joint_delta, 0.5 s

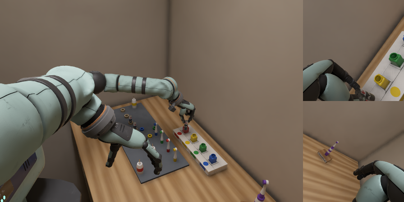R joints 135 39 -89 121 -116 93 -98, 342 33 1205, 0 0 -100, 100 0 0, 81, tips 13 -10 103, 18 89 104, 3 90 105. L joints 14 69 -11 82 70 -62 44, 480 564 924, -1 0 -100, -93 -36 1, 4, tips 13 -26 104, 14 -48 105, 5 -38 53. Torso joints 314. Base. Camera 423 -310 1586, -9 84 -54, 99 10 -2

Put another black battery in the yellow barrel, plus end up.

R501499501501501501501500 L582454462446499497438496t501490497i502510496m500500500
